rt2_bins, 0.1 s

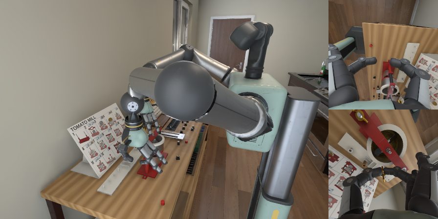R 530 10 234, -10 7 -99, -81 58 12, 0, tips 0 -10 129, 23 79 145, 0 7 130, -23 78 145. L 430 317 253, 0 -1 -100, 100 0 0, 27, tips 0 23 129, 23 -100 131, 0 -21 131, -23 -102 129. Base. Camera 157 804 676, 30 -88 -36, -95 -33 1

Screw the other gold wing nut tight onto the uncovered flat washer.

0 121 140 129 127 126 142 255 128 128 128 128 128 128 128 128 128 128 128 128 128 128 128 128 128 128 200 128 128 128 128 128 128 128 128 128 128 128 128 128 128 128
